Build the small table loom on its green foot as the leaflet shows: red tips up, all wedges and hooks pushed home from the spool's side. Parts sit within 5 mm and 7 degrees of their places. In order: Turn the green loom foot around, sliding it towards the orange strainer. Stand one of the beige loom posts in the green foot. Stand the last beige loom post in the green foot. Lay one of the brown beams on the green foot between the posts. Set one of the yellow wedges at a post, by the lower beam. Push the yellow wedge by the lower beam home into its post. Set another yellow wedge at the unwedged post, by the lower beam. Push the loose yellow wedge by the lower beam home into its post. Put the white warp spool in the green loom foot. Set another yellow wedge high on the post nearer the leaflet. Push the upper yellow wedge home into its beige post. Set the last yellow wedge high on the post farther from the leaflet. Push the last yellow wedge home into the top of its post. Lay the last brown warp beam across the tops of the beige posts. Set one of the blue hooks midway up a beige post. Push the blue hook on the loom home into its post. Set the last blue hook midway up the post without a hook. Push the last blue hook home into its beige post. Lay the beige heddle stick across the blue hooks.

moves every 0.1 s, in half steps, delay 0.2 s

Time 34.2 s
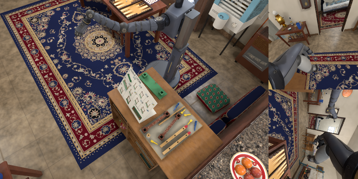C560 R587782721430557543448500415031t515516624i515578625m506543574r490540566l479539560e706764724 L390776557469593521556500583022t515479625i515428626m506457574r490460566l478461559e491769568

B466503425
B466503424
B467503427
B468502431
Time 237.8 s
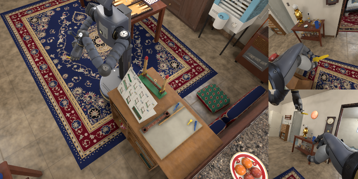C560 R378830550518558420462429440031t515515624i515579625m507544574r490540566l479539560e416794667 L393774478463592510525500597006t515469624i516439625m506456566r490458558l478460553e461756438

R500502504 L497502503 B492500503
B483500506
B473499513
R506500504 B463499520
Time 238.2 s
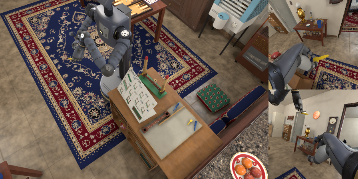C560 R379830549520558421463430439031t515515624i515579625m507544574r490540566l479539560e413794665 L396775478463592509522500597006t515469624i516439625m506456566r490458558l478460553e467756439

B455499523
L506500504 B448498525
R501502502 B442498528
B438498528
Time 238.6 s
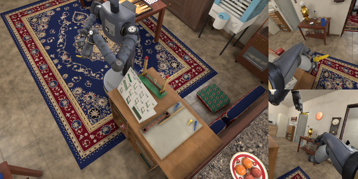C560 R393830556524558422467429437031t515515624i515579625m507544574r490540566l479539560e419794673 L414774486462592506517500599006t515469624i516439625m506456566r490458558l478460553e484756450

B435498529
B433498530
R500502500 B433498530
L500502500 B435498530
